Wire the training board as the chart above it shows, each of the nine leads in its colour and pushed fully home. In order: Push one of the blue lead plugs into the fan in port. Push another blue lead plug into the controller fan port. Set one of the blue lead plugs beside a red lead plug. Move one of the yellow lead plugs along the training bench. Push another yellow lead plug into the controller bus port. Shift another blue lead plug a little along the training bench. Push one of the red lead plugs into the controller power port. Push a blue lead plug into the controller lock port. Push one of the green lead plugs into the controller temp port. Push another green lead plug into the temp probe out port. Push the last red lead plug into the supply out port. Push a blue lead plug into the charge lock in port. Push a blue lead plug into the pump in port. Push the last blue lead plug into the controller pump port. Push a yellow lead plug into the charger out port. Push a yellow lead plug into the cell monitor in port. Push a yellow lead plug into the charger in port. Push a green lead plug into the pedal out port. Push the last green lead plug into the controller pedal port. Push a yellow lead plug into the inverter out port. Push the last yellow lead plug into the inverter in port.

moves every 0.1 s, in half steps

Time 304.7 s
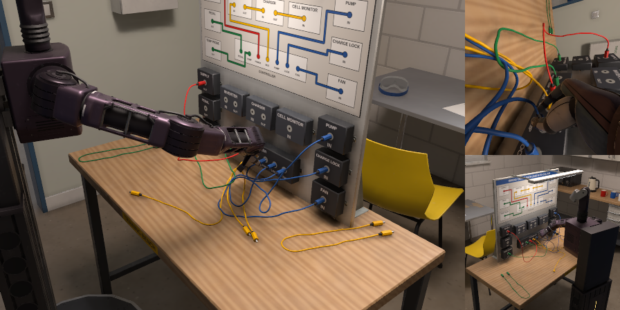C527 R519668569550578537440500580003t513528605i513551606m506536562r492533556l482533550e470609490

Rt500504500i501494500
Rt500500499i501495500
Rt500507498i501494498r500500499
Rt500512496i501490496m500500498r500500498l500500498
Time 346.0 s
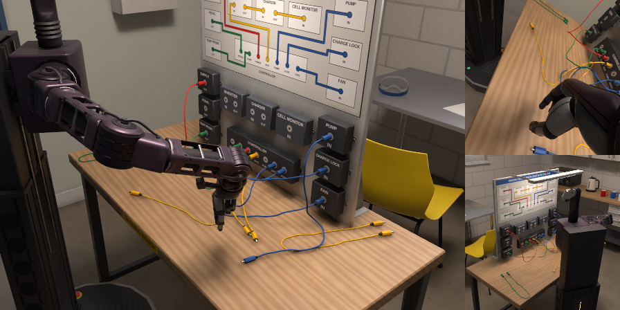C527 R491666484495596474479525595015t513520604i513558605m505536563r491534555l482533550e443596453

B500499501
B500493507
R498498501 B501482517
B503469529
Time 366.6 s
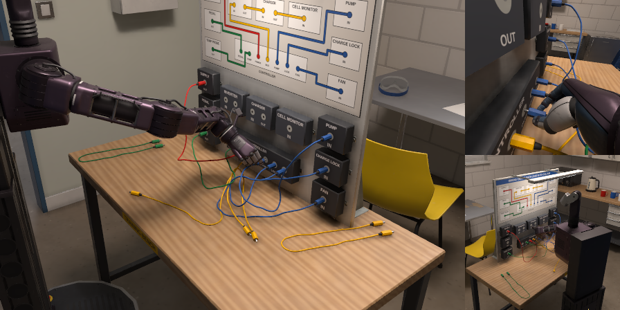C527 R521668571551581528549500413002t512530604i513551605m506538553r491536547l481535543e454612525

Rt503513496i502486495
Rt504516495i503484494
Rt504518493i503482492
Rt505520492i504480491
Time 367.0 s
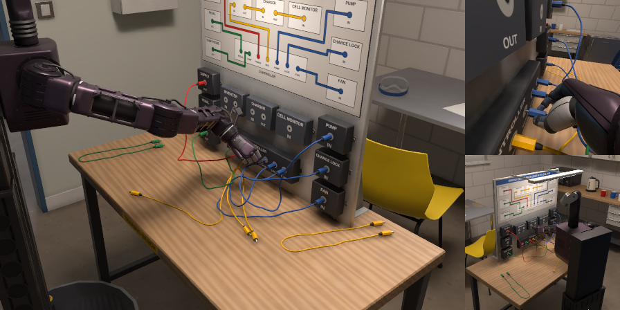C527 R521667572551581528549500413001t511531604i513551605m506538553r491536547l482535543e454612525

Rt505522490i504478490
hold
R502498506t505524488i505475488
R502496508t505525488i504474487
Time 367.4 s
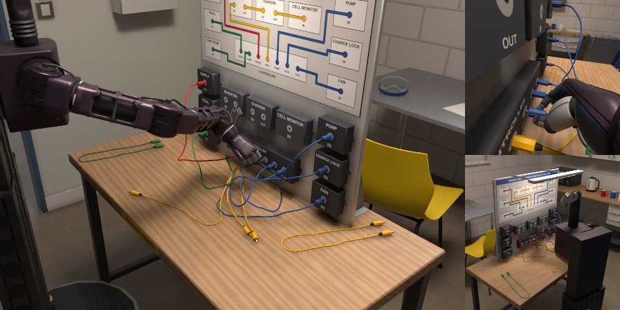C527 R521667572551581528549500413001t511531604i514551605m506538553r491536547l482535543e454612525

R505496511
R506496513t507524488
R507496515
R505496517
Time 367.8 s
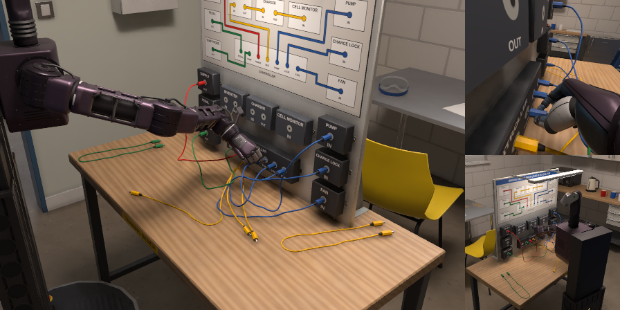C527 R522667572551582528548500412000t510532603i513552605m506538553r491536547l481535543e453612527

R507498517
Rt505524489
hold
hold
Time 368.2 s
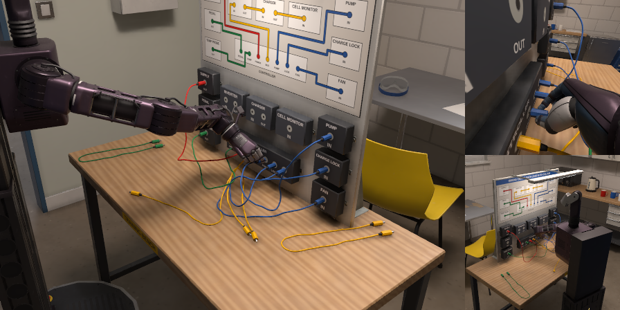C527 R522666573551582527548499412000t508533603i513553605m506538553r491536547l481535543e453612528

hold
hold
Rt507522490i505473488
R500500506t503511496i502486496
R498502501t500499500i500500499
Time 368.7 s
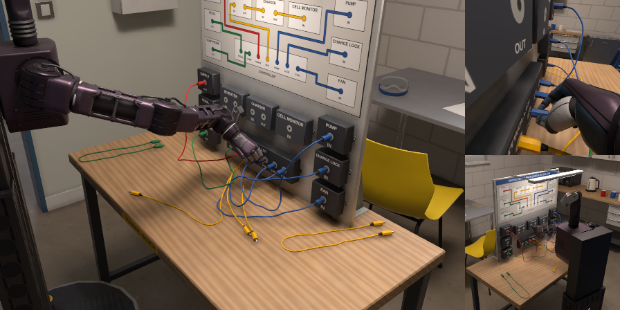C527 R522666573551581528548499412000t507534603i513554606m506538553r491536547l481535543e453612528

R501506497500492500500t500497500i500502500
R500510492500488500500t500495500i500503499
R483506480500484500500t502492501i500504500m500499502r500499502l500499502e506492452
R466502471500486500500t504492501i500503500m500499506r500498503
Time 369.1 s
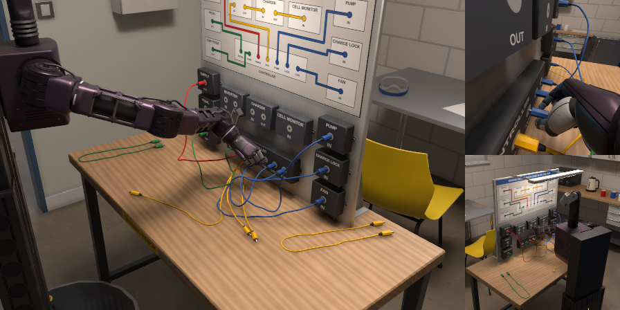C527 R521668572549581531554499416007t508528603i512557605m506537553r491536547l481535543e454612523

R469498476500490500500t504494501i500499500m500498506r500498505l501498505
Rt503497501i500498500m499500505r500500504l500499502
Rr500500502l501498503
Rm500500502r500500502l501499502
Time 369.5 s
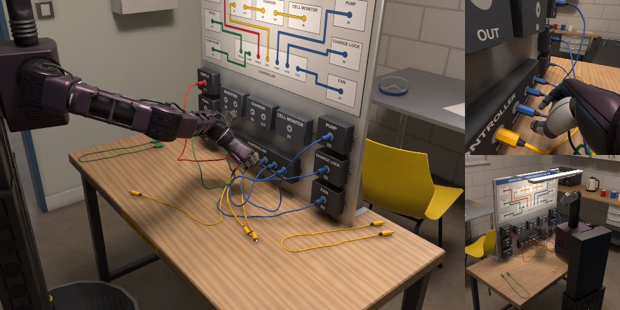C527 R518668568548581533558500418012t512522604i513557605m505536560r491535552l482533547e454611517

R496498501t501500500m500500502
Rr500500502l500500501
Rl500500501
Rt500505500i500495500m500501501r500500502
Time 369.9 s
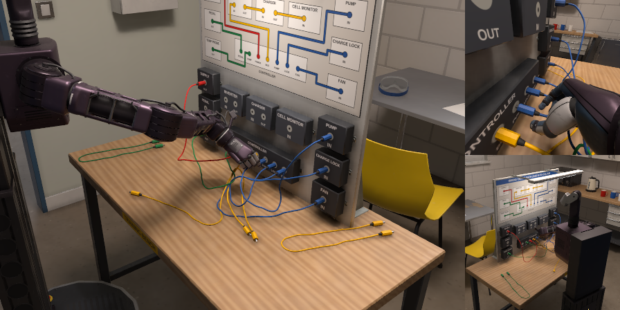C527 R518668568548582533558500418012t512522604i513557605m505536561r491534554l482532549e454611516

Rl500501501
Ri500494500
Rt500504500i501494500
Rt500504500i501494500
